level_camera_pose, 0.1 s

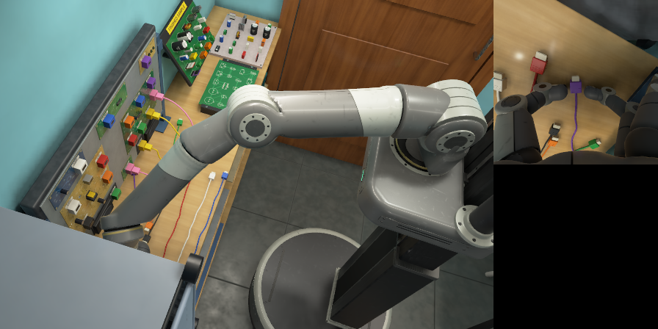R -194 1143 381, -4 100 -4, -99 -5 -10, 25, tips 0 -25 157, 30 124 158, 0 23 160, -30 125 157. Base. Camera 1946, 10 83 56, 99 -11 0
R452786345496600496401495490025t500500500i500500500m500500500r500500500 B500500500

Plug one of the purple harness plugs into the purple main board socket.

R451787345495600496401495490020t500504501i500501499m500495500
